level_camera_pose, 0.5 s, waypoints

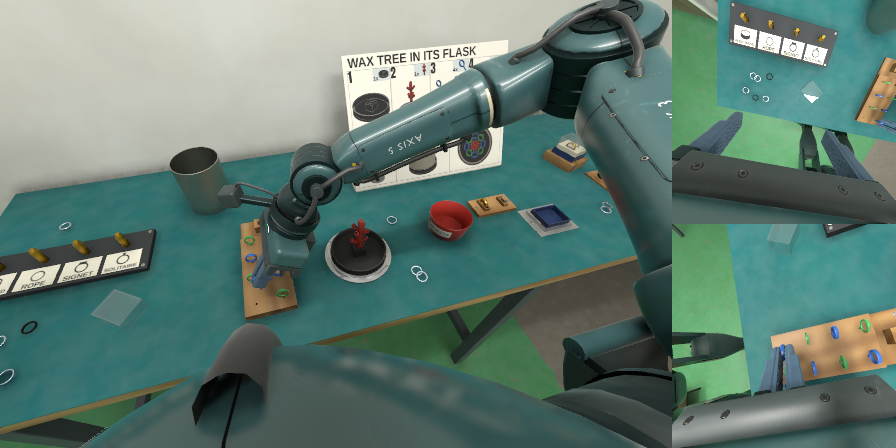R -122 403 243, -47 87 -18, -26 6 96, 6. L -457 196 172, 0 100 0, 97 0 26, 110. Base. Head -15 48. Camera 484, 0 75 66, 100 0 0
R469601311453587482474506596006 L386549293500600500597500526110 B500500500 E500500

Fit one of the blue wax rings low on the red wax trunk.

R498597339463572441478555580006
